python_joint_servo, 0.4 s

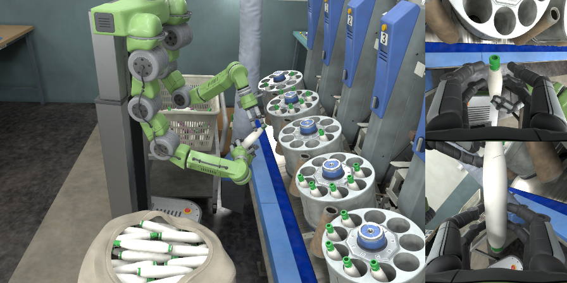R joints 5 -8 21 70 121 -116 72, 423 23 768, -1 99 -13, 76 -7 -65, 33, tips 18 -24 146, 18 24 146, -18 24 146, -18 -23 145. L joints -16 -26 53 102 143 122 -105, 481 59 864, 47 -23 -85, 8 -95 30, 38, tips 18 27 147, 18 -28 147, -18 -27 147, -18 27 147. Torso joints 611. Base. Camera 464 -1323 1566, -12 86 -50, 99 15 3
right.servo_j([0.082, -0.146, 0.367, 1.225, 2.108, -2.023, 1.254])
right.gripper.move(0.033)
right.move_thumb(0.018, -0.024, 0.146)
right.move_index(0.018, 0.024, 0.146)
right.move_middle(-0.018, 0.024, 0.146)
right.move_ring(-0.018, -0.023, 0.145)
left.servo_j([-0.280, -0.456, 0.933, 1.783, 2.500, 2.129, -1.832])
left.gripper.move(0.038)
left.move_thumb(0.018, 0.027, 0.147)
left.move_index(0.018, -0.028, 0.147)
left.move_middle(-0.018, -0.027, 0.147)
left.move_ring(-0.018, 0.027, 0.147)
torso.move(0.611)
base.move(0.000, 0.000, 0.000)

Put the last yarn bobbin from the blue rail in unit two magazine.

right.servo_j([0.082, -0.146, 0.367, 1.226, 2.109, -2.024, 1.255])
right.gripper.move(0.018)
right.move_thumb(0.018, -0.007, 0.140)
right.move_index(0.018, 0.001, 0.137)
right.move_middle(-0.018, 0.004, 0.139)
right.move_ring(-0.018, -0.002, 0.137)
left.servo_j([-0.278, -0.434, 0.881, 1.771, 2.540, 2.064, -1.778])
left.gripper.move(0.015)
left.move_thumb(0.018, 0.014, 0.146)
left.move_index(0.018, -0.016, 0.146)
left.move_middle(-0.018, -0.020, 0.146)
left.move_ring(-0.018, 0.020, 0.146)
